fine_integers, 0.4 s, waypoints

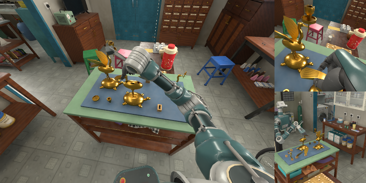R 561 -14 226, 15 41 -90, 94 -34 0, 6, tips 15 32 124, 16 62 125, 6 45 62, -10 42 56, -22 42 51. Base. Camera 131 -16 586, 64 -11 -76, -18 -98 0
56128,-1402,22643,-23251,-16229,-5339,626,1491,3242,12431,1587,6246,12528,617,4491,6220,-1037,4227,5595,-2196,4181,5114,0,0,0

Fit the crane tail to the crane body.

56128,-1402,21643,-23252,-16231,-5351,0,1930,6147,11227,2025,3624,11350,613,4443,6288,-1059,4252,5566,-2157,4178,5111,-52,5,-1
